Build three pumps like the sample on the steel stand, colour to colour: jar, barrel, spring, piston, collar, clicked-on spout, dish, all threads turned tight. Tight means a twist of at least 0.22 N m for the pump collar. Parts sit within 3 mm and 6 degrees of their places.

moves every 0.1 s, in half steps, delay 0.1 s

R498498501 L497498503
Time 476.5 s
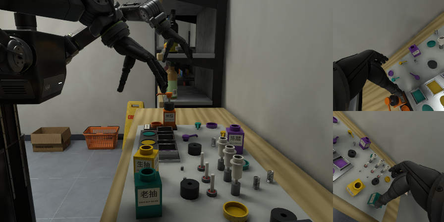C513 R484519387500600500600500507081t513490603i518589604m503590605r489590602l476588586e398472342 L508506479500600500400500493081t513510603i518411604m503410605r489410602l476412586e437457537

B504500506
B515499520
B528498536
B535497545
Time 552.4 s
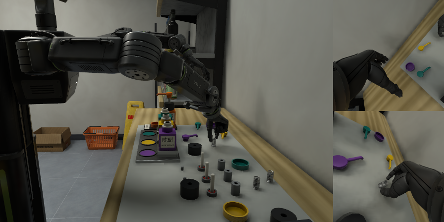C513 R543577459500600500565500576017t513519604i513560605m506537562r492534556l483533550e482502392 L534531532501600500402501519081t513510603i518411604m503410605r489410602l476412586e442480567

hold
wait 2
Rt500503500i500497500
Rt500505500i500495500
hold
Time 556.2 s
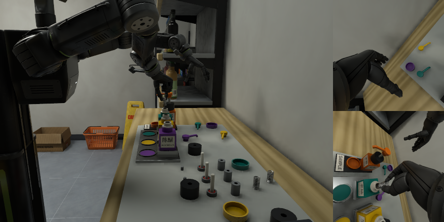C513 R496545489515598487565500576005t513526604i513551605m506538554r491535548l482535544e479472406 L534531532501600500402501519081t513510603i518411604m503410605r489410602l476412586e442480567

R498514499
R496508499
R496506501
R496502499503500503500
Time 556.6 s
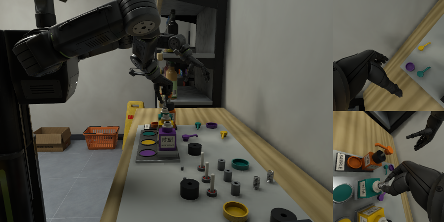C513 R496547489515598487565500576005t513526604i513551605m506538554r491535548l482535544e480474407 L534531532501600500402501519081t513510603i518411604m503410605r489410602l476412586e442480567

R499500498508500508500e499504487
R502500494513500514500
R504504493516500519500
R506510491518500519500
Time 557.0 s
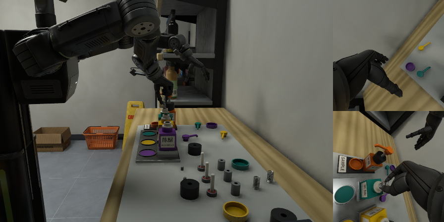C513 R496548489508599493565500576005t513526604i513551605m506538554r491535548l482535544e480475403 L534531532501600500402501519081t513510603i518411604m503410605r489410602l476412586e442481567

R506516491516500517500t502508498
R502518492511500511500
R499518496
hold
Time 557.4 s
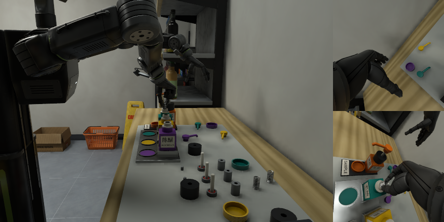C513 R496551488500600500565500576005t514526604i513551605m506538554r491535548l482535544e480480399 L534531532501600500402501519081t513510603i518411604m503410605r489410602l476412586e442481567

hold
hold
hold
hold
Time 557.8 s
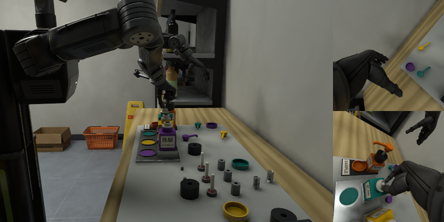C513 R496552488500600501565500576005t514526604i513551605m506538554r491535548l482535544e481480399 L534531532501600500402501519081t513510603i518411604m503410605r489410602l476412586e442481567

hold
Rt500504499i500497499
Rt499500500i500499500
Rt500499500i500501500
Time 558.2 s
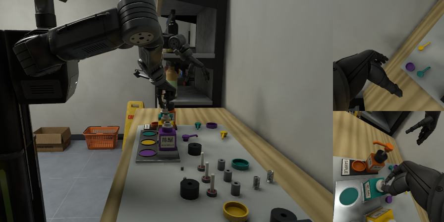C513 R496552488500600501565500576006t514526604i513551605m506538554r491535548l482535544e481480399 L534531532501600500402501519081t513510603i518411604m503410605r489410602l476412586e442481567

R498496499t500498500i500501500
R499482496t501498500i500502500
R506466487500502500500t501497500i500503500
R524466463500506500500t500495500i500506500m500500502r500499502l500500501
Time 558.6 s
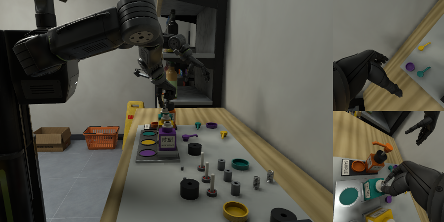C513 R497549487500600501565500576010t514524605i513553605m506538554r491535548l482535544e480479398 L534531532501600500402501519081t513510603i518411604m503410605r489410602l476412586e442481567

R545476440500512500500i500506500m500499506r500499504l501498503e481488454
R563492417500516500500t499497500m500498506r500499503e479500439
R571504405500520500500m499499506l500499502e478508436
R574512400500522500500r500500502l500500501e478520436
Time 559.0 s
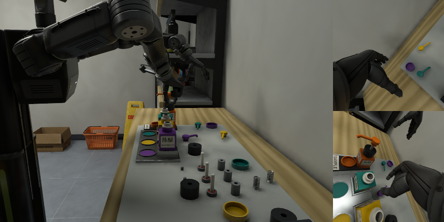C513 R507547475499600501572500570016t513520605i513559605m506536560r491534551l482533546e476478388 L534530532501600500402501519081t513510603i518411604m503410605r489410602l476412586e442480567

R574516400500524500500l500500501e478522442
R574520400498524499500l500500501e480522451
R576522400498524499500m500500501r500500502l500500501e482520458
R576524402498522499500l500500501e486534461
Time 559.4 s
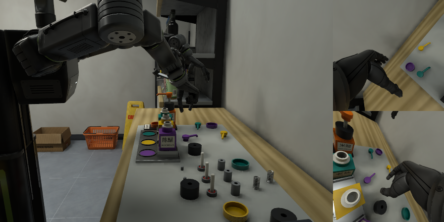C513 R520550458499600501581500559016t513519605i513560605m505536562r491534553l482533548e473482378 L534530532501600500402501519081t513510603i518411604m503410605r489410602l476412586e442480567

R574524402499522498500r500500502l500500501e487540463
R574528402499524498500l500500501
R574526400499524498500r500500501l501500501
R574526402500524500500
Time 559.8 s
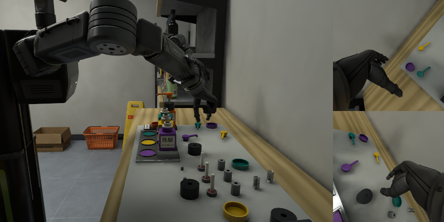C513 R534555441500600501588500548016t513519605i513560605m505536562r491534555l482533549e470488372 L534530532501600500402501519081t513510603i518411604m503410605r489410602l476412586e442480567

R574526402500524500500l501500501
R573526404498524499500
R574526402499524498500e509520506
R573526404499522498500e515520514
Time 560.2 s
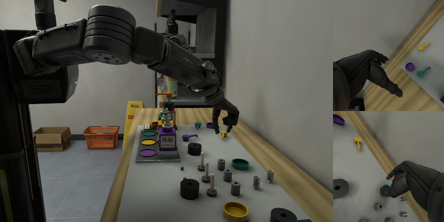C513 R547560424499600501594501535016t513519605i513560605m505536562r491534555l482533550e470492370 L534531532501600500402501519081t513510603i518411604m503410605r489410602l476412586e442480567

R575526404499522498500e518524519
R575526404499524498500e522528527
R573526405499524498500
R566522416499524498500
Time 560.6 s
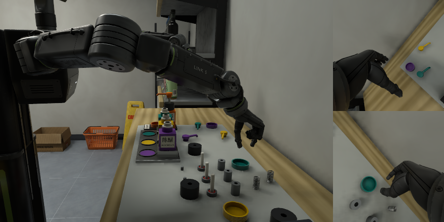C513 R561565407499600501598500522016t513519605i513560605m505536562r491534555l482533550e473496374 L534531532501600500402501519081t513510603i518411604m503410605r489410602l476412586e442480567

R556518428499522498500
R543514445498520499500
R531510463500516500500
R515504481501512498500
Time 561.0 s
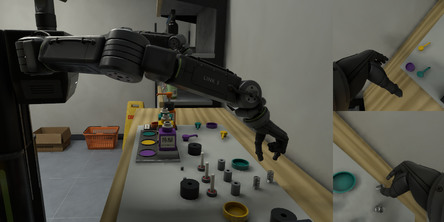C513 R569568397499600500599501511016t513519605i513560605m505536562r491534555l482533550e475501378 L535530531501600500402501519081t513510603i518411604m503410605r489410602l476412586e442480567

hold
R498498499499502498500
hold
hold
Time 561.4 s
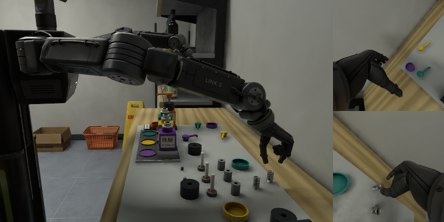C513 R571569395500600500600500507016t513519605i513560605m505536562r491534555l482533550e476503380 L534530532501600500402501519081t513510603i518411604m503410605r489410602l476412586e442480567

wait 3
R495496503
R495496505
hold
hold
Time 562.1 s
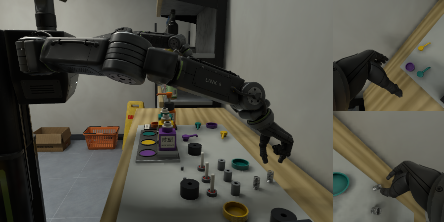C513 R571568396500600500600500507016t513519605i513560605m505536562r491534555l482533550e476502380 L534530531501600500402501519081t513510603i518411604m503410605r489410602l476412586e442480567

hold
R496510501
R494524500
R493540502
R493544502499500502500
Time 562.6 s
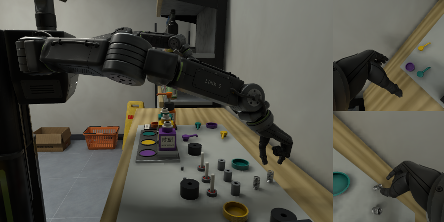C513 R570571396500600500600500507016t513519605i513560605m505536562r491534555l482533550e477504380 L534530532501600500402501519081t513510603i518411604m503410605r489410602l476412586e442480567

R493538502
R495522503
R495510503
hold
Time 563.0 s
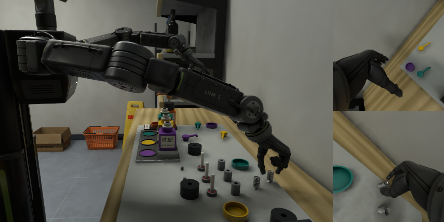C513 R570577396499600500600501507016t513519605i513560605m505536562r491534555l482533550e477508382 L535531532501600500402500519081t513510603i518411604m503410605r489410602l476412586e442480567

hold
hold
Rt500505500i500495500
hold
Rt500505500i500495500
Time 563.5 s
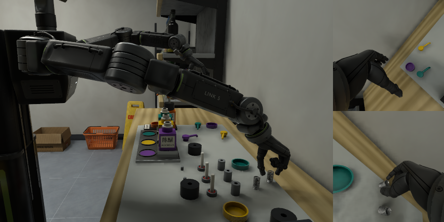C513 R570578396499600500600501507013t513521605i513558606m505536562r491534555l482533550e477508382 L534530532501600500402501519081t513510603i518411604m503410605r489410602l476412586e442480567

Rt500505500i500494500
Ri500495500
Rt499504500i500494500
Rt500501499i500498499
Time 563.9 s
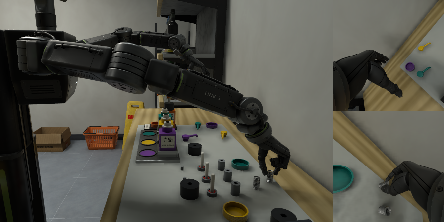C513 R570578396499600500600501507006t513526605i513552606m505536562r491534555l482533550e477508382 L534530532501600500402501519081t513510603i518411604m503410605r489410602l476412586e442480567

Rt500506498i501494498m500500499r500500499
Rt501509497i501492497m500500497r500500497l500500498
R496496501
R493480504t501508498m500500497
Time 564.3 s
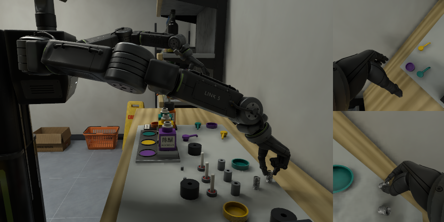C513 R570578396499600500600501507005t513527604i513551605m505536561r491534554l482533549e477508382 L534531532501600500402501519081t513510603i518411604m503410605r489410602l476412586e442480567

R485464510t501507498m500500497r500500498l500500498e495468488
R467452531498492499500r500500498
R446448548496482499500
R429448564496474499500m500500497r500500498l501501498e468460450
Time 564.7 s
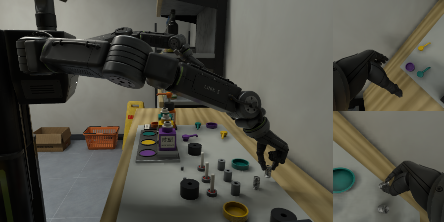C513 R567572398500600499600500510004t513527604i513551605m505537558r492534551l482533546e475500377 L535531531501600500402500519081t513510603i518411604m503410605r489410602l476412586e442480567

R418448574494468498500
R415448579494464498500
R414448583494462498500m500501499r500501499l500500499
R412450582494462500500
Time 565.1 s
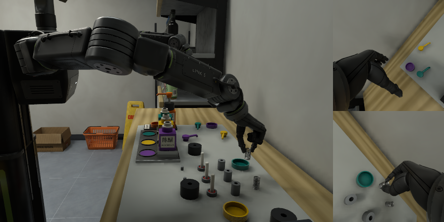C513 R554564410502600496596500528004t513527604i513551605m505537555r492534550l482534545e469495368 L534530531501600500402500519081t513510603i518411604m503410605r489410602l476412586e442481567

R412452582494462500500
R412452582494462498500e483476485
R412452582494462498500r500501499e488478491
R412454580494462498500e491476496
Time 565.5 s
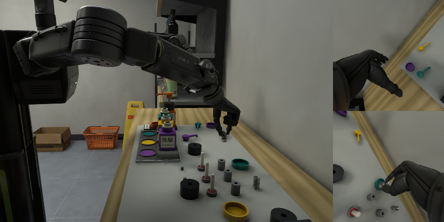C513 R539556424504600492588500548005t513527604i513551605m505538555r492535549l482534544e465491365 L534530532501600500402500519081t513510603i518411604m503410605r489410602l476412586e442480567

R412456582494462498500e494478498
R412456582495462497500e499480504
R410456582495462497500e502476509
R410458582497462497500
